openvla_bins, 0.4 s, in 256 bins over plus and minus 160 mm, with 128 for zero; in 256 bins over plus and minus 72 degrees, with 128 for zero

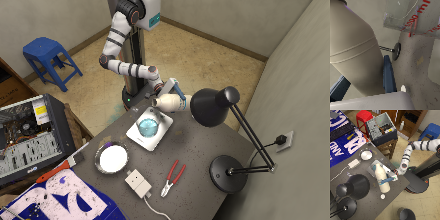R 39 -1 741, 46 76 -46, -52 65 56, 77. Camera 1515, 5 -53 -84

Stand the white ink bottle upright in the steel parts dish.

125 129 127 126 124 130 179
